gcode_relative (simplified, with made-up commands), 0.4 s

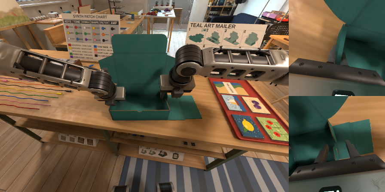R 441 -130 79, 36 -1 -93, -4 -100 0, 55. L 480 110 22, 49 -2 -87, -4 -100 0, 9. Base. Head -3 45. Camera 120 -5 401, 71 -4 -71, -5 -100 0

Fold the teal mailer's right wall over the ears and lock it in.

T1 G91 G1 X-4.5 Y-79.7 Z12.2 A0.8 B9.9 C0.0 S55.0
T2 G91 G1 X0.0 Y0.0 Z0.0 A0.0 B0.0 C0.0 S0.0
